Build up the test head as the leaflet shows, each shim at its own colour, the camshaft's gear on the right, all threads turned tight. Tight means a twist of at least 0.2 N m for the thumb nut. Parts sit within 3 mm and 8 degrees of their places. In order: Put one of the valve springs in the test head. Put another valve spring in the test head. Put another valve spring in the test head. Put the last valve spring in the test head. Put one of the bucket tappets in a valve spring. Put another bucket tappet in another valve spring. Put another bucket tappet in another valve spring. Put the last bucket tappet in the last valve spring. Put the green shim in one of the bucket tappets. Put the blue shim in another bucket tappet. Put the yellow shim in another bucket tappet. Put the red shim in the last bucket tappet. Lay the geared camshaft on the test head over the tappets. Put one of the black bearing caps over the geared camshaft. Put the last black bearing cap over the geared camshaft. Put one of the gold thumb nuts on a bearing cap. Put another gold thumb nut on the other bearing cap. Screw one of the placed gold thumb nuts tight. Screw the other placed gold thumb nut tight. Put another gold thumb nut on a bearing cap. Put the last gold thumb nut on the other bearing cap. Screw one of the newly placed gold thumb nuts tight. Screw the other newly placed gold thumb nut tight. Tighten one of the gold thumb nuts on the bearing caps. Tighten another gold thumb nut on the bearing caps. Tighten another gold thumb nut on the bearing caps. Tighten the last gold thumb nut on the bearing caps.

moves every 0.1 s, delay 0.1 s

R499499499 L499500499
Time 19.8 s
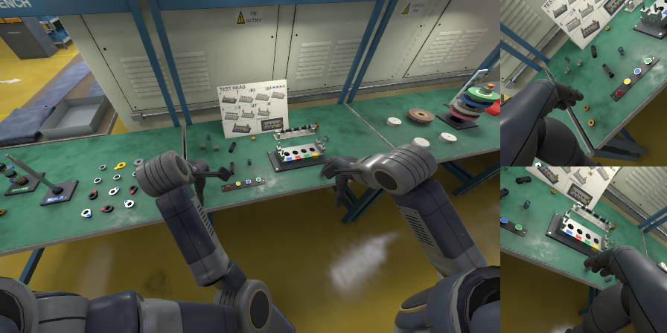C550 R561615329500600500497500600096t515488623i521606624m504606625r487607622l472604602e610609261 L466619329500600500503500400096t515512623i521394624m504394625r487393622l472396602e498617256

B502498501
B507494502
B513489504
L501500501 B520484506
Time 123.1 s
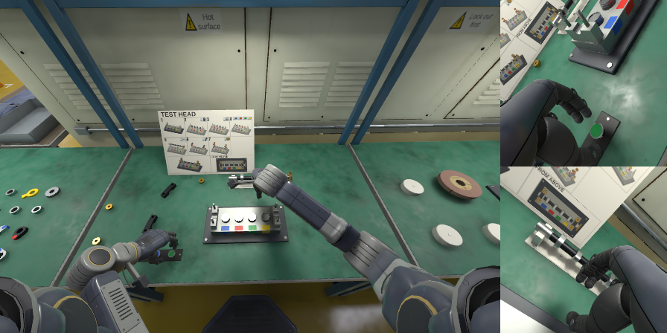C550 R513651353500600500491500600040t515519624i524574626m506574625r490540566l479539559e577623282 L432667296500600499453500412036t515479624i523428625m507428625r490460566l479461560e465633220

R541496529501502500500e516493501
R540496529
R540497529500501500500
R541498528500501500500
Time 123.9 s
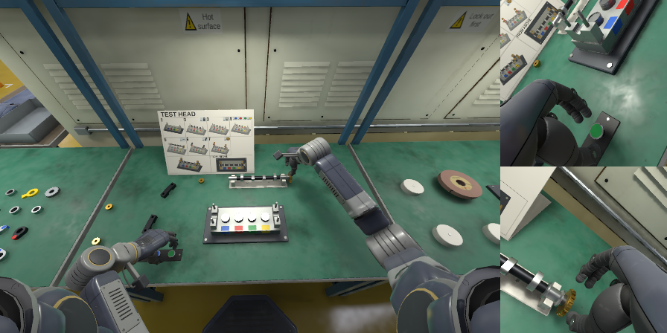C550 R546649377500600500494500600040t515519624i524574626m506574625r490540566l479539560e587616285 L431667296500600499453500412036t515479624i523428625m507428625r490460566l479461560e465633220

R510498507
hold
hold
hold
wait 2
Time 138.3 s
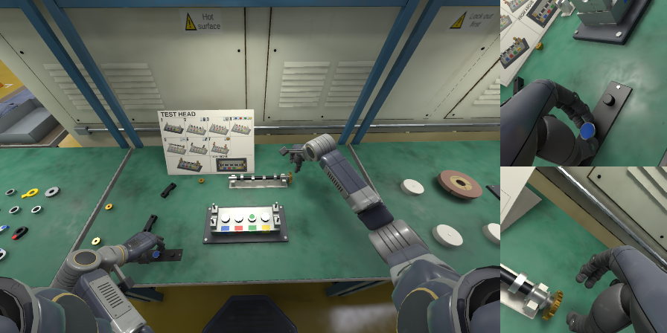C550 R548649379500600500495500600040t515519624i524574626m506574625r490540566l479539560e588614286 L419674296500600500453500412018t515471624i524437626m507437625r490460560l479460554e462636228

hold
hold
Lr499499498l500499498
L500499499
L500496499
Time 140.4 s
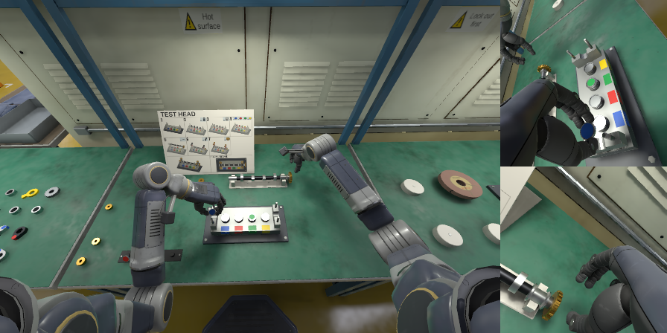C550 R548649379500600500495500600040t515519624i524574626m506574625r490540566l479539560e588614285 L473646324500600500402500480018t515471624i524437626m507437625r490458556l478458551e443635258

L512530506500512500500
L505525502501509500500
L501514500
L499504499501501499500
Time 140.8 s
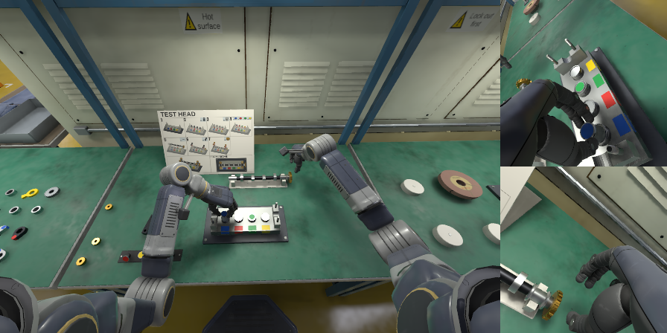C550 R548649379500600500495500600040t515519624i524574626m506574625r490540566l479539560e588614285 L478657326500600499400500495018t515471624i524437626m507437625r490458556l478458551e444635259

hold
L499499499500500500500
hold
L500500499
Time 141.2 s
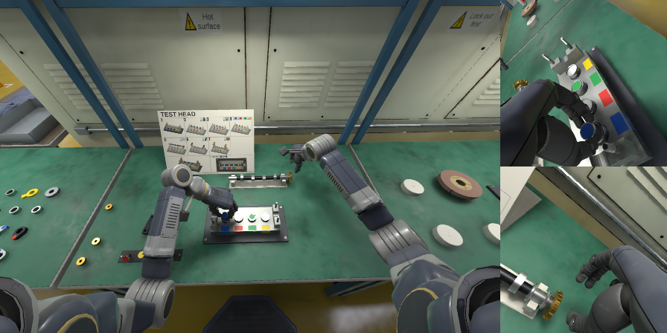C550 R548649379500600500495500600040t515519624i524574626m506574625r490540566l479539560e588614285 L478658326500600500400500496018t515471624i524437626m507437625r490458556l478458551e444635259

L500502499
L500504499
L500505499
L500505499
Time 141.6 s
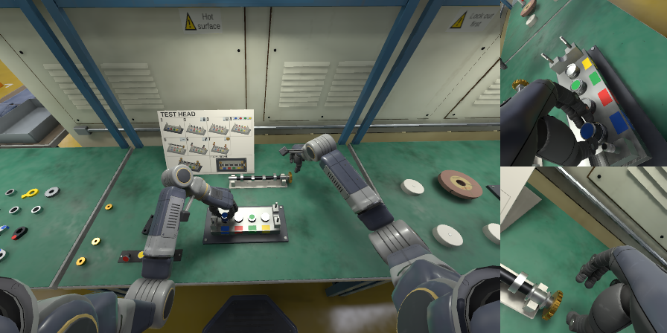C550 R548649379500600500495500600040t515519624i524574626m506574625r490540566l479539560e588614285 L478659326500600500400500496018t515471624i524437626m507437625r490458556l478458551e444635258

L500504499
hold
hold
L499500499
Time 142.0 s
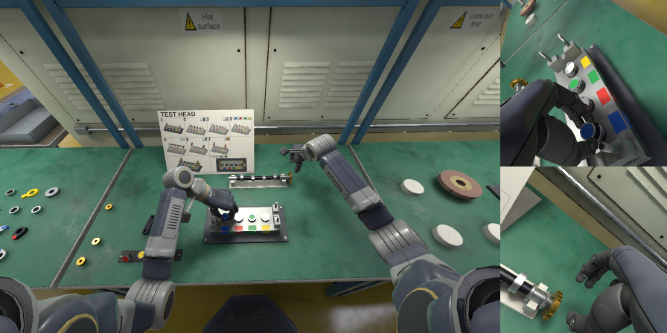C550 R548649379500600500495500600040t515519624i524574626m506574625r490540566l479539560e588614286 L478660326500600500400500496018t515471624i524438626m507438625r490458556l478458551e444635258

Le491499502
Le484498502
Le481497503
Le481496503
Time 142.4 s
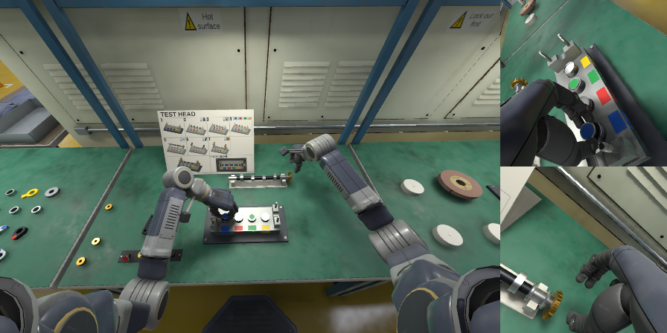C550 R548649379500600500495500600040t515519624i524574626m506574625r490540566l479539560e588614286 L478660326500600500400500496018t515471624i524438626m507437625r490458556l478458551e440635258

Le480495504
Le479494504
L500500499e477493505
Le476491506
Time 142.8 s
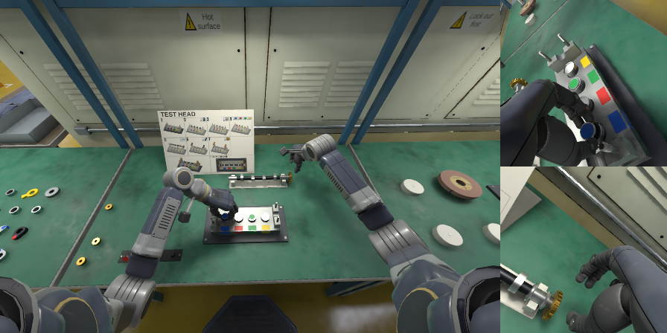C550 R548649379500600500495500600040t515519624i524574626m506574625r490540566l479539560e588614286 L478660326500600500400500496018t515471624i524438626m507437625r490458556l478458551e429632260

Le474490507
Le473487508
Le472485509
Le472482511
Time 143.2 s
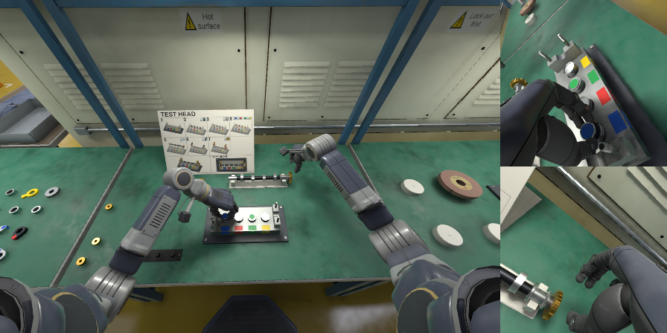C550 R548649379500600500495500600040t515519624i524574626m506574625r490540566l479539560e588614285 L478660326500600500400500496018t515471624i524438626m507437625r490458556l478458551e421628262

Le472479512
Le472476513
Le473474515
Le475472516
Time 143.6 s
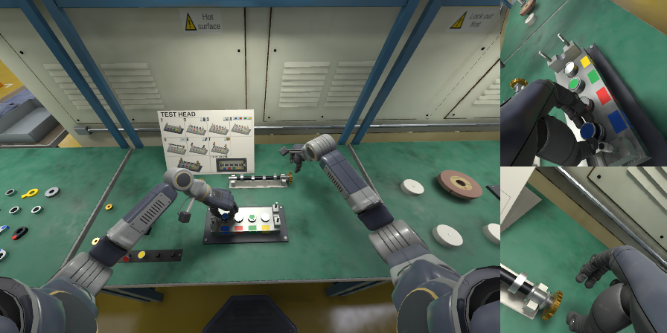C550 R548649379500600500495500600040t515519624i524574626m506574625r490540566l479539560e588614286 L478660326500600500400500496018t515471624i524438626m507438625r490458556l478458551e406617268

Le478469517
Le481467518
Le485469517
hold
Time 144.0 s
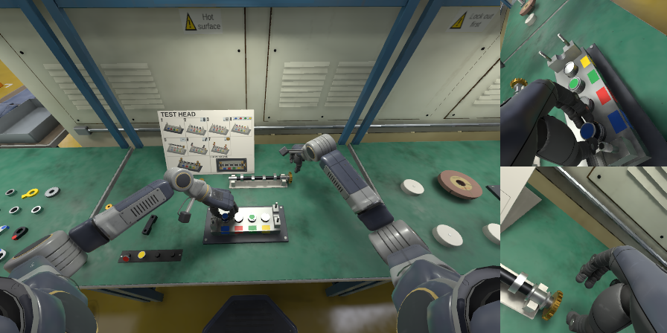C550 R548649379500600500495500600040t515519624i524574626m506574625r490540566l479539560e588614285 L478661326500600500400500496018t515471624i524438626m507437625r490458556l478458551e399606273

hold
hold
Lt500493498i500504499r500499500
Lt500497500i500502500m500501500
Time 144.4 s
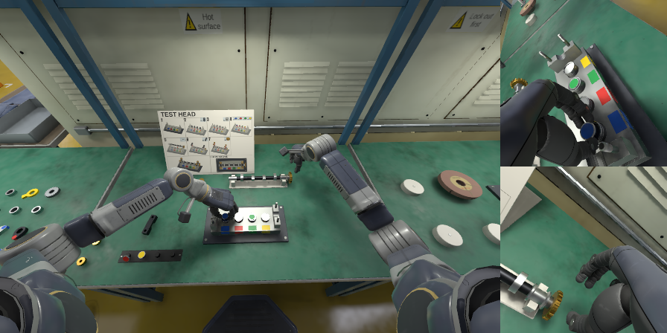C550 R548649379500600500495500600040t515519624i524574626m506574625r490540566l479539560e588614285 L478661326500600500400500496018t515471624i524438626m507438625r490458556l478458551e397602275

Lt500501500i500499500m500499500r500501500
Lt500498500i500502500m500501500r500502510l501503508
Lt500492498i499504498m499503499r500502508l501503507
Lt501489497i499506498m499504499r500500503l500501503
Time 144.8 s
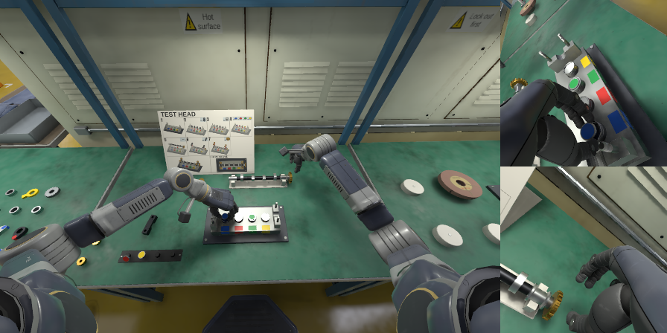C550 R548649379500600500495500600040t515519624i524574626m506574625r490540566l479539560e588614285 L478661326500600500400500496020t515472625i524437626m507437625r490460562l479460556e397602275

Lr500500497l501500498
Lr500500497
Lt501491498r500500497l501499498
Lt501493499i499504499m500503499l500500499
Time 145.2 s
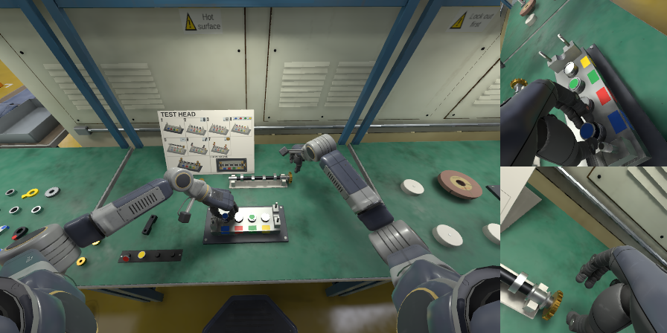C550 R548649379500600500495500600040t515519624i524574626m506574625r490540566l479539560e588614285 L478661326500600500400500496018t515471624i524438625m506437625r490460560l479461555e397602275

Lt500498500i500501500m500501500r500500501
Lt500501500i500499500m500499500l500501501
Lt500502500i500498500m500498500
L500498499t500499500i500501500m500501500l500500501
